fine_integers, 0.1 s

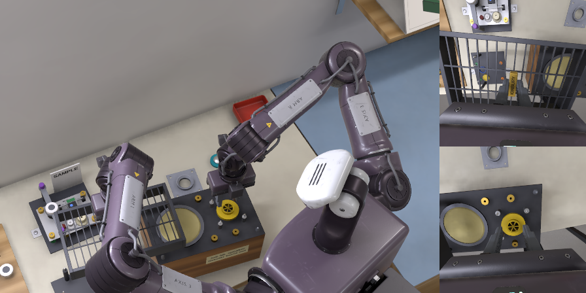R 373 -46 204, 0 0 -100, -41 -91 0, 39. L 485 216 245, 0 0 -100, -41 -91 0, 14. Base. Camera -234 713 1802, 38 -44 -82, -69 -72 7
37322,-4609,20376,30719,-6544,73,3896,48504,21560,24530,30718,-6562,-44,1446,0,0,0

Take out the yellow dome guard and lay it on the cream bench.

36862,-4466,20337,30713,-6545,-5,3896,48516,21575,24661,30720,-6563,-40,0,17,13,3
